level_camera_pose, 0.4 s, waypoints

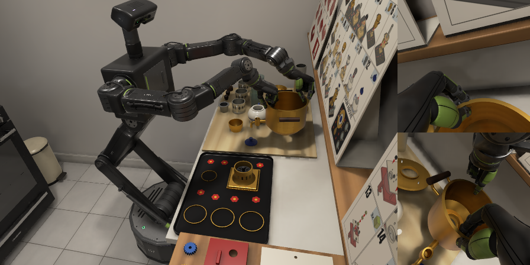R 214 622 1063, 0 100 0, 99 0 11, 0, tips 16 43 123, 22 55 125, 8 55 124, -10 42 56, -22 42 51. L 382 625 1084, 4 94 -34, -99 0 -12, 0, tips 14 -41 124, 23 -51 126, 5 -51 124, -10 -42 56, -22 -42 51. Base. Camera 827, -7 56 82, 99 12 0
R553656516500600500599500511000t500500500i500500500m500500500r500500500l500500500 L595656521504594466401500488000t500500500i500500500m500500500r500500500l500500500 B500500500

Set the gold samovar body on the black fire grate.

R540645508499600500598501521000t505537477i498481490m497482489r500501499l501499501 L581646518507594467402500479000t508460476i494523488m499516489r501501501l501501501
